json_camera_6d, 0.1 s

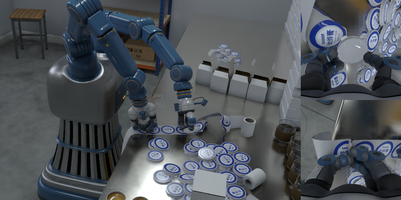R -19 111 1405, 17 84 52, 97 -22 4, 0, tips 0 -6 106, 15 8 111, -15 8 111. L 153 108 1396, 13 99 -7, 14 -9 -99, 44, tips 0 37 108, 15 -34 109, -18 -26 108. Camera 803, 6 -87 -49
{"right": {"position": [-0.019, 0.111, 1.405], "rotation": [-0.150, -0.495, 0.856, 0.974, -0.225, 0.040], "gripper": 0.000, "thumb": [0.000, -0.006, 0.106], "index": [0.015, 0.008, 0.111], "middle": [-0.015, 0.008, 0.111]}, "left": {"position": [0.153, 0.108, 1.396], "rotation": [0.982, -0.121, 0.146, 0.136, -0.085, -0.987], "gripper": 0.044, "thumb": [0.000, 0.037, 0.108], "index": [0.015, -0.034, 0.109], "middle": [-0.018, -0.026, 0.108]}}

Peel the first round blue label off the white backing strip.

{"right": {"position": [-0.017, 0.114, 1.406], "rotation": [-0.147, -0.498, 0.855, 0.974, -0.223, 0.038], "gripper": 0.000, "thumb": [0.000, -0.012, 0.107], "index": [0.015, 0.011, 0.110], "middle": [-0.015, 0.011, 0.110]}, "left": {"position": [0.154, 0.114, 1.400], "rotation": [0.983, -0.115, 0.144, 0.134, -0.089, -0.987], "gripper": 0.030, "thumb": [0.000, 0.029, 0.105], "index": [0.016, -0.027, 0.107], "middle": [-0.016, -0.025, 0.107]}}
